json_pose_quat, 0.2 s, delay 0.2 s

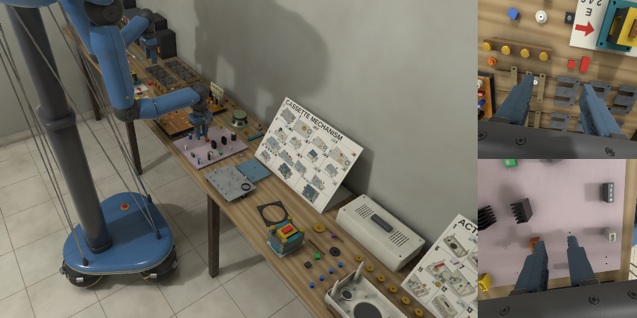R 408 -202 56, 0 1 -100, -100 -2 0, 28. L 446 370 180, 0 0 -100, 0 100 0, 60. Base. Camera -253 -1360 1068, 46 60 -65, 82 -58 4
{"right": {"position": [0.408, -0.202, 0.056], "rotation": [0.003, -0.713, 0.701, 0.003], "gripper": 0.028}, "left": {"position": [0.446, 0.370, 0.180], "rotation": [0.002, -0.001, -1.000, 0.001], "gripper": 0.060}, "base": [0.000, 0.000, 0.000]}

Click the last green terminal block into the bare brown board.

{"right": {"position": [0.443, -0.297, 0.053], "rotation": [0.000, -0.713, 0.701, -0.002]}, "left": {"position": [0.446, 0.369, 0.180]}}
